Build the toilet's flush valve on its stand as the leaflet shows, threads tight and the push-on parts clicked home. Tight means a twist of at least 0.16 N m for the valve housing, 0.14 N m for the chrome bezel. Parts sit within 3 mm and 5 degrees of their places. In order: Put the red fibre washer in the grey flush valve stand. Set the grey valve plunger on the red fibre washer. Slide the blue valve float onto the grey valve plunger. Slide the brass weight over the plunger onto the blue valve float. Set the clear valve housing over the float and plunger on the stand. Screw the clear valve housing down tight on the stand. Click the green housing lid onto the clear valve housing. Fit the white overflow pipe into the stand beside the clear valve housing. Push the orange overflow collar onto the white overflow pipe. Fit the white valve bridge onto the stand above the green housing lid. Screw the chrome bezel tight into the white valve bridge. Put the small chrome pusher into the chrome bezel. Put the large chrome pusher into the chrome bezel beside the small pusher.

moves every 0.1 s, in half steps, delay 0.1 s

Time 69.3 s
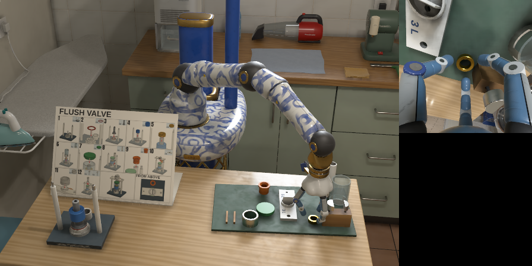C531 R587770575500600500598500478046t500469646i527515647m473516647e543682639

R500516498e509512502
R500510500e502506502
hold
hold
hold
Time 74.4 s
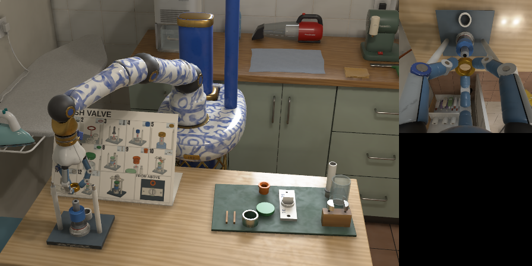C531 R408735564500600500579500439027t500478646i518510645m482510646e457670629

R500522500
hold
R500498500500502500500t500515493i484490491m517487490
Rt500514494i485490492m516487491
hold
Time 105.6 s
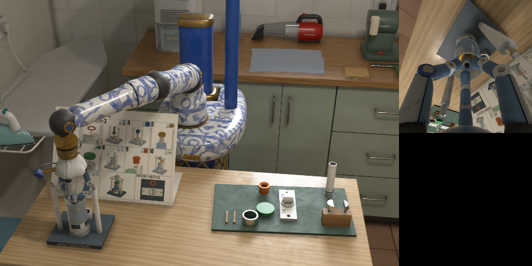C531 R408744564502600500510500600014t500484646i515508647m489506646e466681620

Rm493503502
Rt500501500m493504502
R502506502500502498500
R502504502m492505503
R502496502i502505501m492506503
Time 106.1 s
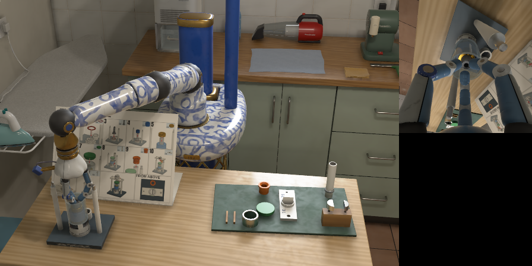C531 R408744564502600500524500597014t500485646i514507647m488506645e466681620

R502488502
R502482502i502504501m492506503
R500482500500496500500i499499500
R500488500500478500500i498497499m497502502
R500496500500456500500i498496499m504498499
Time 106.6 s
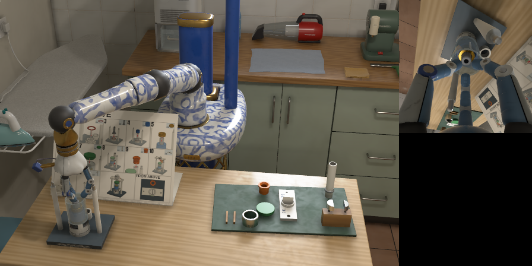C531 R408741564502600500523500597022t500485646i516512648m481511648e466680621

R500498500500428500500m506496498
R500498500498406500500m506496498
R498500500498396500500e500496502
R500500500498394500500
R500500500498394500500
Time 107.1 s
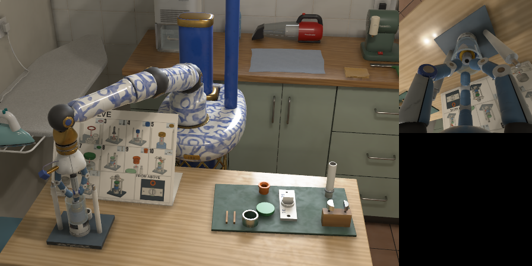C531 R408740564502600500464501593016t500485647i514508647m485508647e464679622

R498500502498394500500
R498498502498394502500
R500498500500394502500
R500500500500396500500e494502503
R498500500498396500500
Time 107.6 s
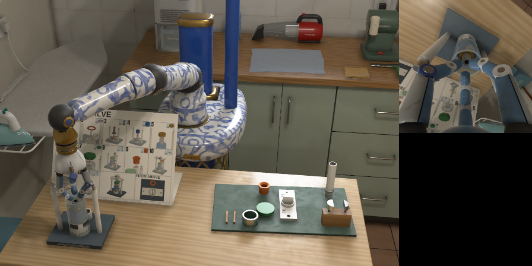C531 R408740564502600500401502510015t500485647i514508647m486507647e463676623

R500500500498394500500
R500498500498394500500
R498500500500394500500
R500500500500394500500
R500498500498394500500
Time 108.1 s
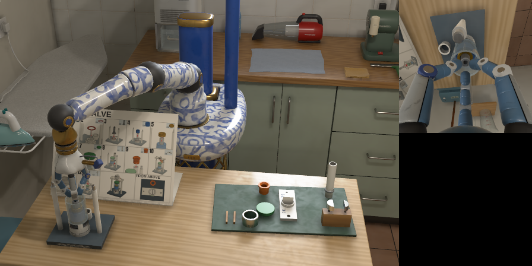C531 R408740564502600500437501422015t500485647i514508647m487507647e461675624

R500498502498394502500
R500500502498396502500e498494500
R500500500500396500500
R500500500500394500500
R498500502498394500500
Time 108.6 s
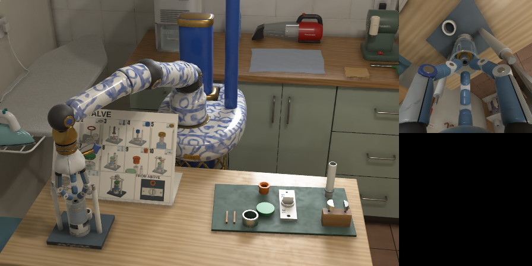C531 R408740564502600500531499405015t500485647i514508647m487507647e460673626

R500498500498396500500
R500498500498394502500
R498500500498394502500
R500500500498398500500
R500498500500418500500e496500503
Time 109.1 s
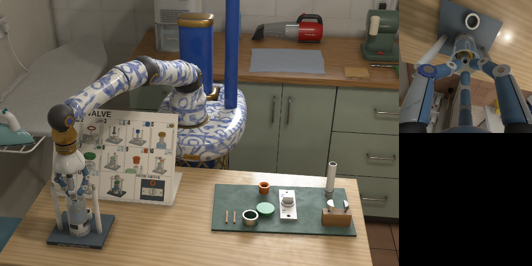C531 R408740564502600500597498475015t500485647i514508647m487507647e457672628

R500500500500440500500
R500508500500468500500
R498516500
R500520500
R502518500498500500500
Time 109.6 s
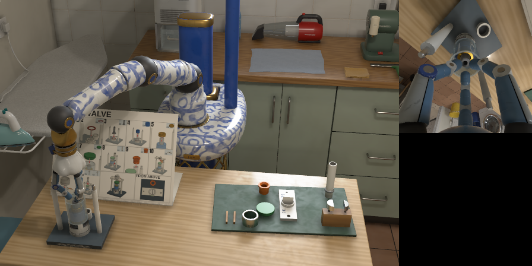C531 R408742564502600500598498521015t500485646i514508647m487507647e456672628

R500510502
hold
Rm499501500
hold
R500504500500504500500i503502501
R500504498500522500500i504502502m499502501
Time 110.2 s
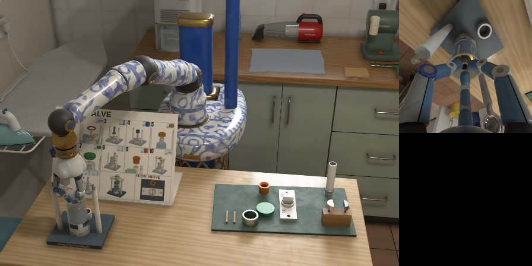C531 R408744564502600500598498521013t500485646i511507646m487507646e456672628

R500504498502546500500
R502504500502574500500
R502504500500596500500i504503502
R500504502500606500500t500499500i503504502m497501501
R500504500502608498500i504505502e512512490
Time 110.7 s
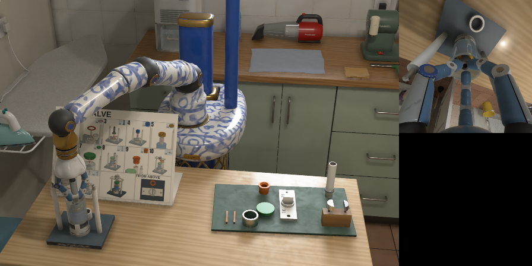C531 R408744564502600500596498470012t500485646i513505646m488508646e457672627

R502504498502608498500
R504504497502608500500i504505502m498500500
R504504499502606500500m498500501
R502504498502606498500i504505502
R502504498502608498500i504506503
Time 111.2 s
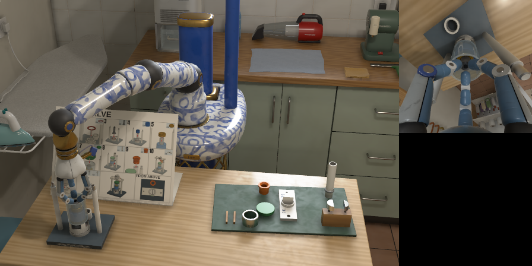C531 R408744564502600500527499404014t500485646i513507646m487508646e460674625

R502504498502608500500i505506503
R504506497502608500500m497501501e512512490
R502508498502606500500
R502508498502606500500
R502510498502608500500
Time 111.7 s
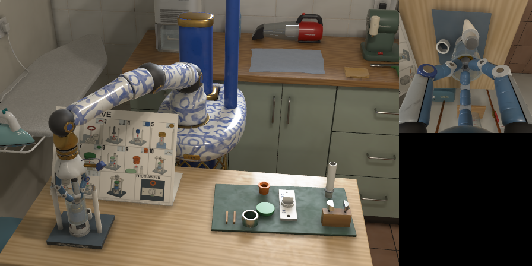C531 R408744564502600500434501425014t500485646i512508646m487507646e462676623

R500512500502608500500t500499501i506504503m498501501
R500512500502608498500i507504503e510516490
R500514500502608498500m497501501
R502516500502608498500t500498501
R503516495504608499500i506505502m494502502
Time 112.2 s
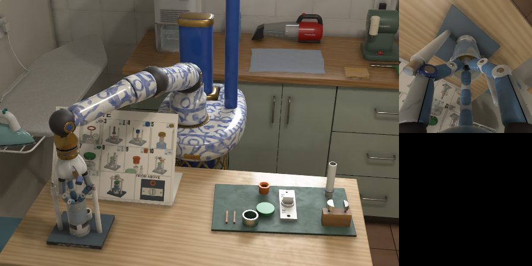C531 R408744564502600499400502504013t500486646i513508647m489508646e464678622

R502516498504608499500m493502503
R500518498502608498500
R502520500502608498500m492501503
R502520500504608497500t500497501e506522491
R502518500504604497500i505508503m489500504e506522491
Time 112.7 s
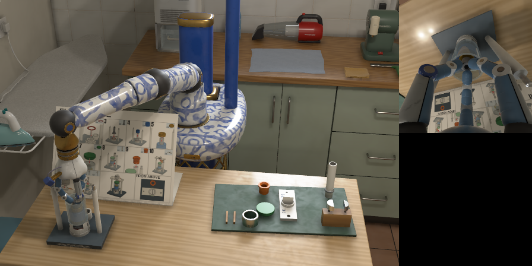C531 R408745564501600499457501590012t500486647i514505646m492509645e466680621

R502518500502586498500i505509503m487500504e505514493
R502518500500564498500m486500505e505510495
R502518500500536498500i504513504m484500505
Ri504515505m483500506
Ri505516505m482500506
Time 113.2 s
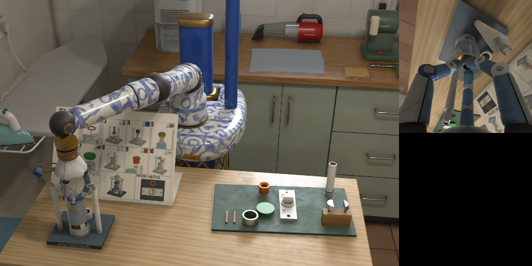C531 R408745564501600500522500598012t500485647i514501645m494510644e466683620

Ri505517505m481500506
R504514499i506516505m480499506
R504500501i507517505m479499506
R504478501t500497500i507518504m478499505
R506446501t500499500i507515503m480500504
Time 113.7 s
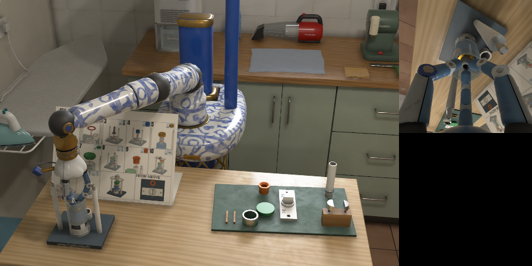C531 R408744564502600500523500597016t500483647i513509648m487506647e466682620

R509418502500500500500m484503503
R521410506500490500500t500501500i499495499m503502500
R540418507500480500500t500499499i498490497m511502497
R565444510500468500500i497490497m512501496
R582476513500458500500t500498500i499495498m507501497e593452505
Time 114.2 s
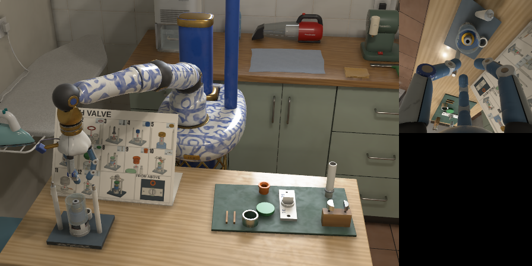C531 R415724565502600499512500599026t500482646i517513648m479509649e468673623

R590502514500452500500t500497500i501498499m502501499e601460508
R592518515500452502500t500496501i502500500m499502500
R590526516500452502500t500497500i503501500m498501500
R590526516502452500500t500498500m498501500
R590526514502452500500t500497500i503502500m497501500
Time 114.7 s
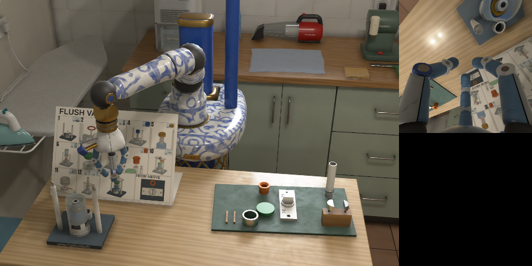C531 R439726569501600499468501595027t500478647i519511647m481511647e493662627

R592528513500452500500
R592528515500452500500t500497500i503502500m497502500
R590526516500452502500e557484532
R592526513500452502500t500496500i503502500m497502500
R592528515500452500500t500498500
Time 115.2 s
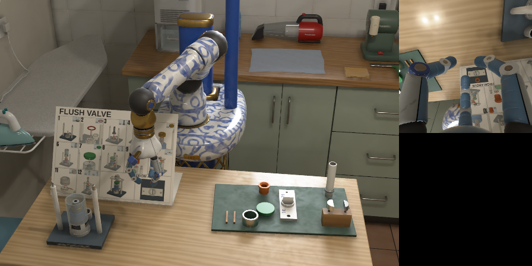C531 R464734573501600499430501571036t500474647i522513647m478513647e510655636

R590528516500452500500t500496500i503502500m496502500
R590526514500454500500t500498500m498501500
R592526513502454500500t500496500i504502500m496502500
R592528515502452500500t500498500i502501500m498501500
R590528516500452500500t500496500i504502500m496502500e533496526
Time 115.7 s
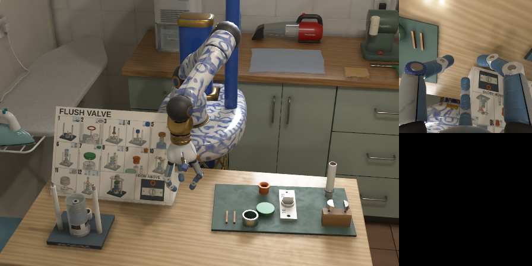C531 R489742577501600500406501533046t500469647i527515647m473515647e521651645

R592528515500452500500t500498500i502501500m498501500
R592528515500452500500t500496500i504502500m496502500
R592528515500452500500t500498500i502501500m498501500
R592526515500452500500t500496500i504502500m496502500
R592526515500452500500t500498500i502501500m498501500
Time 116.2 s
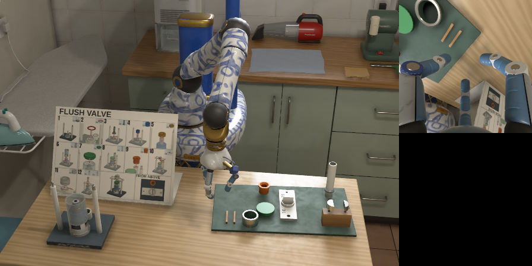C531 R514749581500600500401500487055t500465647i531517647m469517647e529650652

R592528515500454500500t500496500i504502500m496503500
R590528516500452500500t500498500i502501500m498501500
R590528516500452498500t500496500i504502500m496502500e529516511
R590528516500454498500t500498500i502501500m498501500
R582540513500458500500t500496500i503502500m497502500
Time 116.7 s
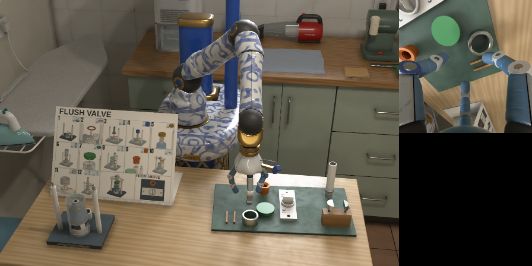C531 R539757585500600500416500445065t500460647i535520647m465520647e536653655

R567550510500466500500
R540548507500480498500
R517538503500492498500
R502522502
hold
